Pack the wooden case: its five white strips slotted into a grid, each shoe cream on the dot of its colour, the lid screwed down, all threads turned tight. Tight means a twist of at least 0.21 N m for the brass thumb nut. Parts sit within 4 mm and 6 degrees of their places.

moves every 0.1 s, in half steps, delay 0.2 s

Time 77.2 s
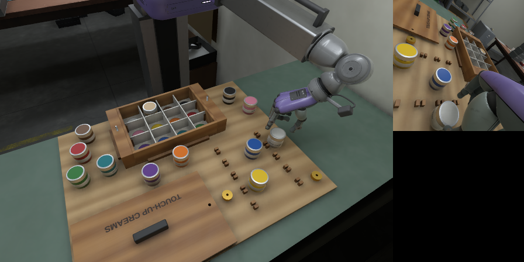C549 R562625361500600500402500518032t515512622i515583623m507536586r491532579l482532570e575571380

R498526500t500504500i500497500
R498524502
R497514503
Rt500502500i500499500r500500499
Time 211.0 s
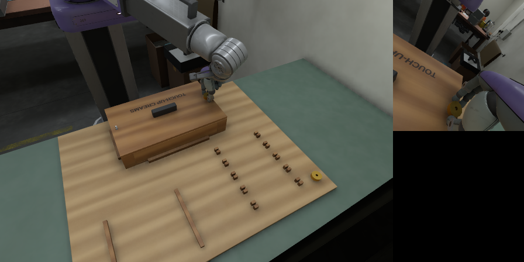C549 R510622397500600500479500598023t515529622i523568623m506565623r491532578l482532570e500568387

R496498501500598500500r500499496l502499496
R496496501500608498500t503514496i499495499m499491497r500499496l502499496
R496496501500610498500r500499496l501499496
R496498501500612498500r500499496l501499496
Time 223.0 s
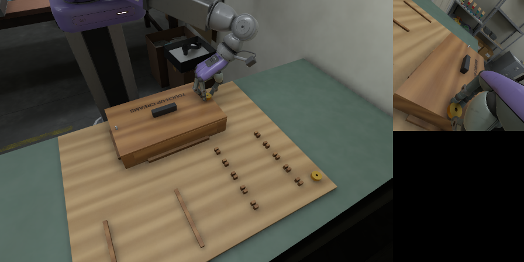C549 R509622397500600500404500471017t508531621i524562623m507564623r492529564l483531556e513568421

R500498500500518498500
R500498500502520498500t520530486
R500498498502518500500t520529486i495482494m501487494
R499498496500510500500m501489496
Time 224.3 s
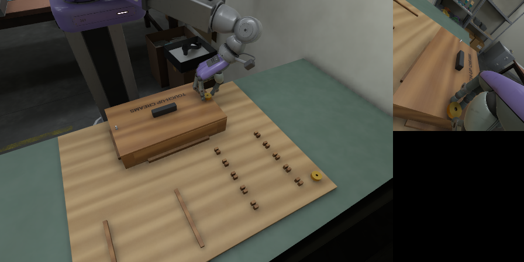C549 R509622397500600500401500485020t507529621i525565623m505563623r491529565l483531556e515568418

R498498498t505494500i499507500m501508500r499500503l500500506
Rt506495501i499505500m502509500l500499507
Rt505498501i499502500r499502509l499501507
R498490498t503501501m501500501l500500504
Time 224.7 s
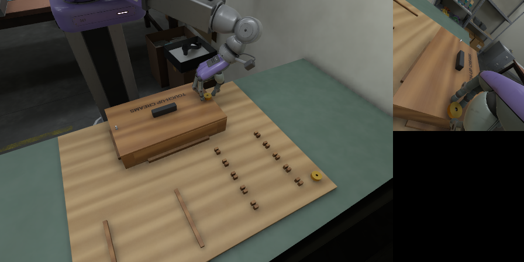C549 R509622397500600500401500485030t511525621i525570623m505569622r492529567l483531559e515568417

R499468494500498500500m500497501r500501505l500500506
R497454478500490500500t501498500i500502500m500500501r500501504l500501506
R498460447500476498500m500502500l500502506
R498476420500466498500r500501502
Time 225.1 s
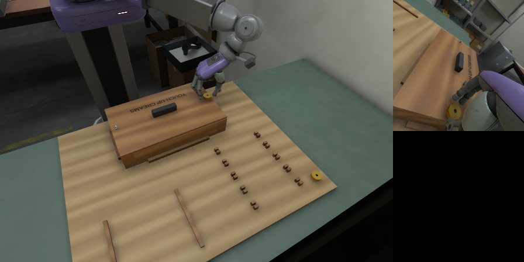C549 R510618395500600500401500484031t515524622i524571623m506571623r491530575l483531566e515563416

R498488410500462500500
R497496408500462500500
R498500410498462500500l500500501
R496500411498460498500
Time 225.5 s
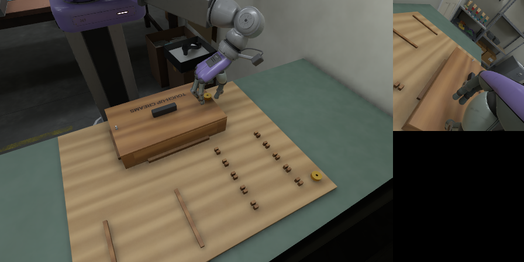C549 R509614379500600501408500460036t515522622i524573623m507573623r492531578l482532570e512561406

R495500409498460498500
R495500407498460498500
R497500408498460500500
R498500410498460500500
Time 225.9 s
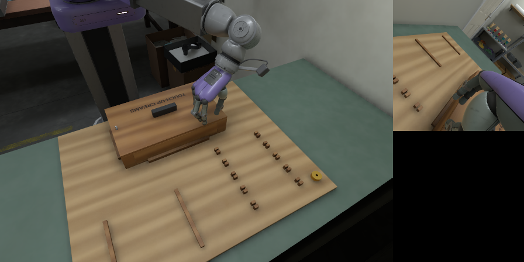C549 R509614359500600501424501436036t515522622i524573623m507573623r492532578l482532570e508561394

R497500408498460498500
R497500406498460498500
R497500408498460498500
R498500410498460498500
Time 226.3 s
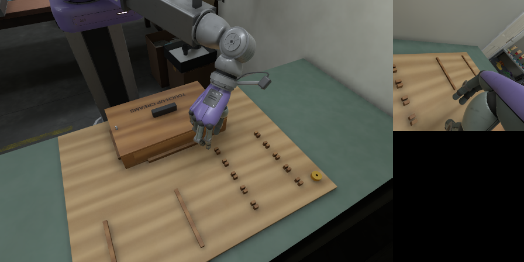C549 R509614339499600501446500416036t515522622i524573623m507573623r492532578l482532570e502561380

R496500411500462498500
R496498419500466498500
R496498437498472498500
R497498460498482498500
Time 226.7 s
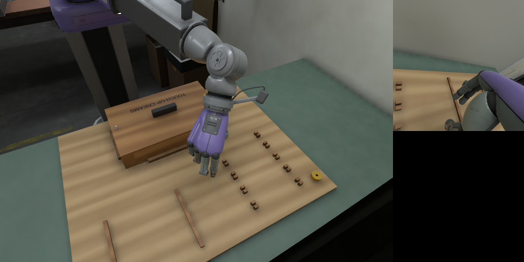C549 R508615320499600501471501404036t515522622i524573623m507573623r492532578l482532570e496561364

R498500482498492498500
hold
hold
hold
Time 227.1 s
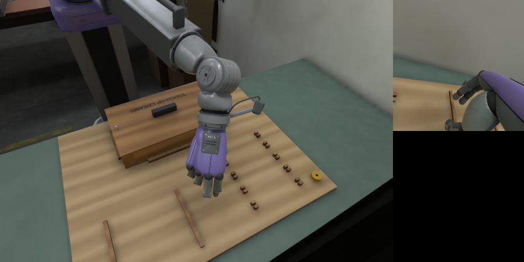C549 R508615312499600500483500402036t515522622i524573623m507573623r492532578l482532570e494562360

B501502500
B502508500
B505519500
B507531500
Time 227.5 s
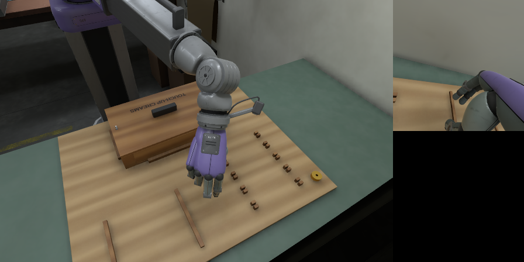C549 R509615312500600500483500402036t515522622i524573623m507573623r492532578l482532570e496562360

R503498503 B510541500
B512548500
B513555500
B514560500
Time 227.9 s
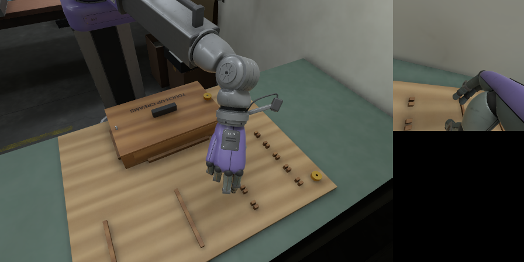C549 R524615315500600500483500402036t515522622i524573623m507573623r492532578l482532570e513562364

B515563500
B515562500
B515560500
B514556500
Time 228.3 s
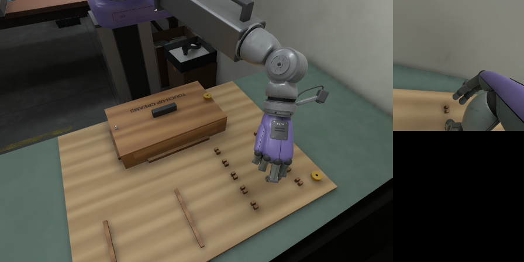C549 R551615322500600500482500402036t515522622i524573623m507573623r492532578l482532570e540562370

B512551500
B510543500
B508534500
B506523500
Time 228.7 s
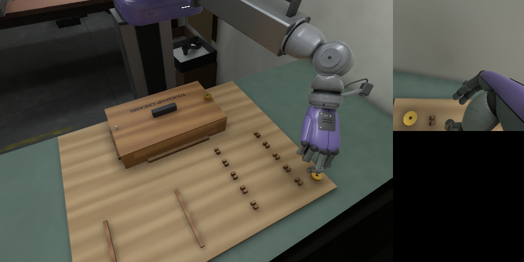C549 R574615327500600500482500402036t515522622i524573623m507573623r492532578l482532570e562562375

B503512500
hold
hold
hold
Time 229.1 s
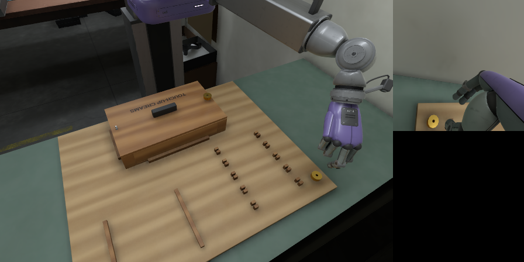C549 R583615329500600500482500402036t515522622i524573623m507573623r492532578l482532570e568562377

hold
R500516502
R498534502
R498558502
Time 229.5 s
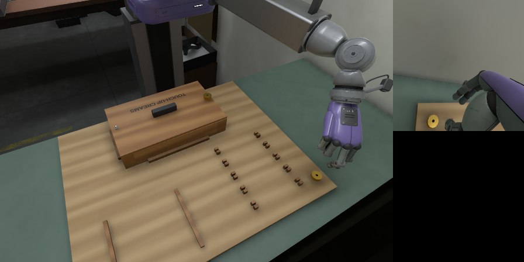C549 R583615329500600500482500402036t515522622i524573623m507573623r492532578l482532570e569563377

R500572502
R500576502
R500566502t500502500i500497500m500498500
R498548502i500498500m500499500
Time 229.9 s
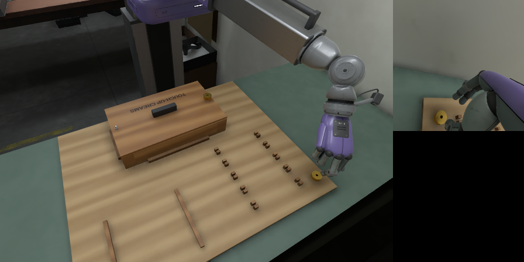C549 R583629329500600500482500402036t515522622i524573623m507573623r492532578l482532570e569576377

R498534500t500507499i499495499m500496499r500499498l500500499
R498516500t500502500i500499500m500498500r500500499l500500501
Rt500504499i500497499m500497499l500500501
Rt500499500i500501500m500500501
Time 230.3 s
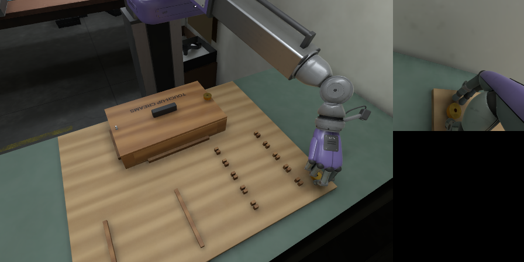C549 R584639329500600500482500402029t515526621i524569623m507571623r492531578l482532570e570583377

Ri500499500m500499500
Rt500502501i500499501m500496501
Ri500497501m500495500
Rt500504501i500495500m500495500
Rt499500500i500493499m500499499
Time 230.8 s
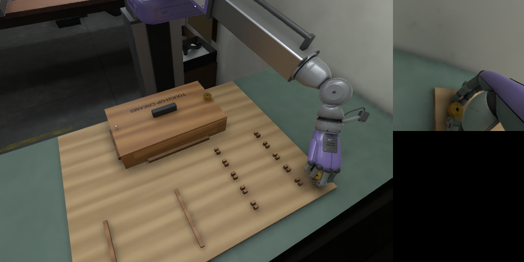C549 R584639329500600500482500402026t515527622i524568623m506568623r492532578l482532570e570583377

Ri500493499
Rt500503499i500499500m500498499
Rt502511497i499498500m500495499r500499498l501500499
Rt502515496i499497499m500493498r500499496l501499496
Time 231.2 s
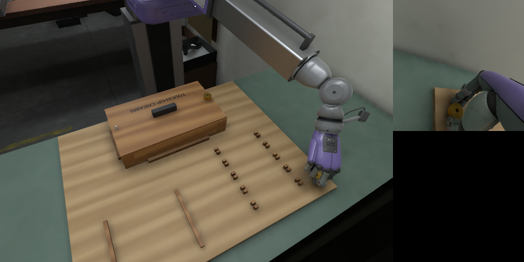C549 R584639329500600500482500402023t514526622i524562623m507566623r492532578l482532570e570583377

Rt502513496i499496499l502499496
R498494500t501511497i499495499m499493498r500499496l502499496
R498472500t500511497r500499496l502500496
R498446500i499494499r500499496l501499496
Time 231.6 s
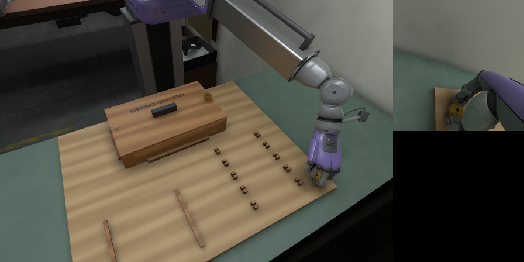C549 R584639329500600500482500402019t516530622i524563623m507566623r492531575l483531566e570583377

R496416501t500512496m500492497r500499496l501499496
R492398502t500513496r500499496l500499496
R469402507t500514496i499494499m500491497r500499496
R442424513t500515495r500499496
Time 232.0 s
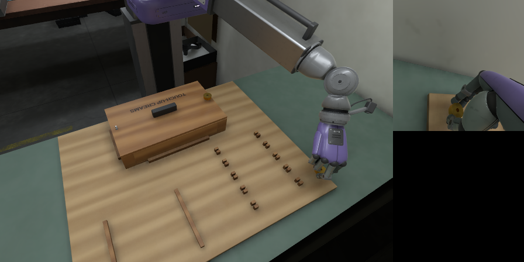C549 R583626329500600500482500402019t516530622i523562623m506565623r492529571l484530561e569569377

R414458520r500499496l501501499
R395486524500502500500r500500496l501501499
R387498526
R387498526500504500500
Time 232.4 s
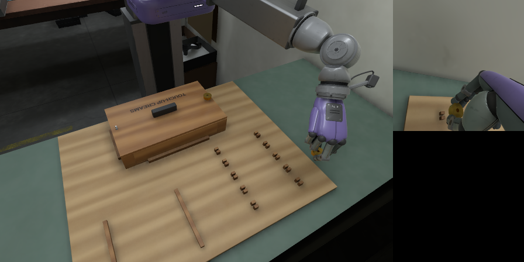C549 R569613332500600500482500402019t515530622i523562623m506565623r492528567l484530558e554561382

R389498527
R389500527
R389500525500502502500m500491496r500500497l500501500
R389498525
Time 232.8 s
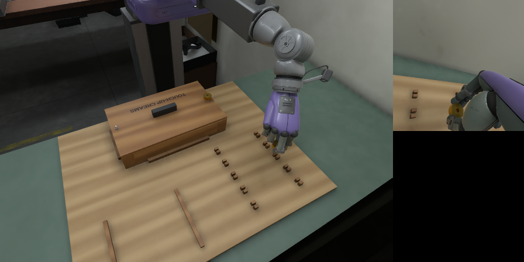C549 R546613338500600499480500402019t515530622i523562623m506565623r492529566l484531557e532561389

R389498525500504500500
R389498527
R389498527
R387498526500502502500
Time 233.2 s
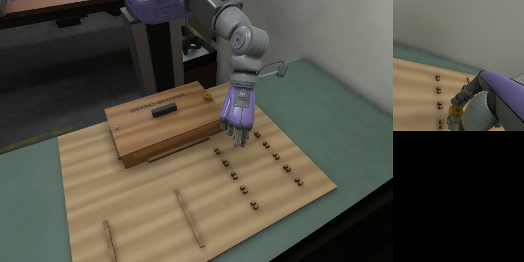C549 R522614344500600499478500402019t515529622i523561623m507565623r492528564l483531556e512561396

R389500525500504502500
R389500525
R391500527500502500500
R389498527
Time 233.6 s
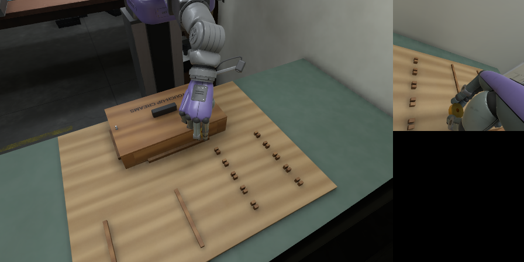C549 R498614350500600500477500403019t515529622i523561623m507565623r492528564l483531557e492560403

R389498525500504502500
R389500525
R389500527
R391498527500502500500
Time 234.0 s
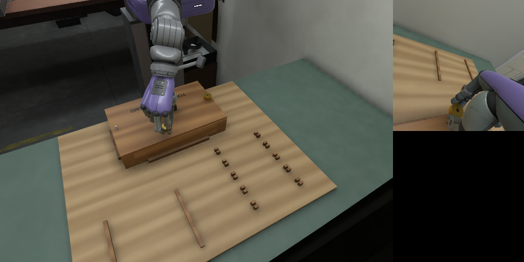C549 R474614355500600500475500403019t515529622i523561623m507565623r492528564l483531557e473560409

R393498525500504500500
R397500524
R418500519500502502500
R443498513
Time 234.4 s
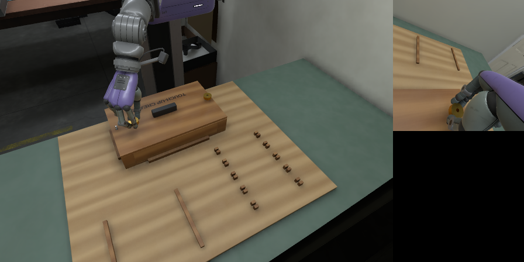C549 R450614361501600500474500404019t515529622i523561623m507565623r492528564l483531557e454560414

R471498507
hold
hold
hold
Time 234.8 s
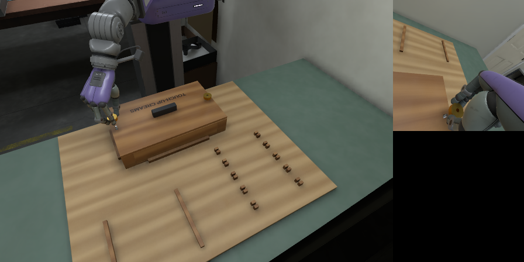C549 R440614364500600500473500404019t515529622i523561623m507565623r492528564l483531557e449560416

Rt499515495
hold
R502500502
hold
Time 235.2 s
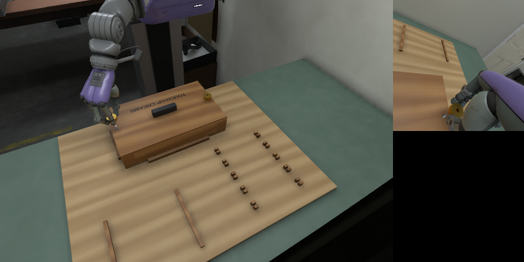C549 R440614363500600500473500404019t515529622i523561623m507565623r492528564l483531557e449560416

hold
hold
R500508500
R502520500t501514495i500496499m499490496
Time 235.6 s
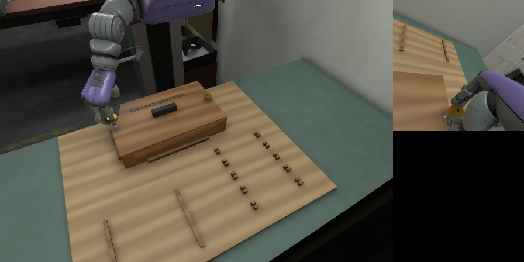C549 R440614364500600500473500404019t514530622i523561623m507565623r492528564l483531557e449560416

R502524500498500502500
R500522500
R500514500
R500510500
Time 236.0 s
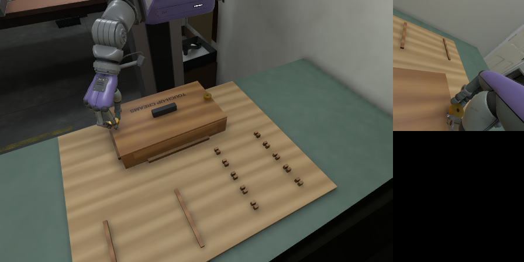C549 R441619363499600499473499404018t515530622i524561623m506565623r492528564l483531557e450564416

R500508500
R500506500
R500504500
hold
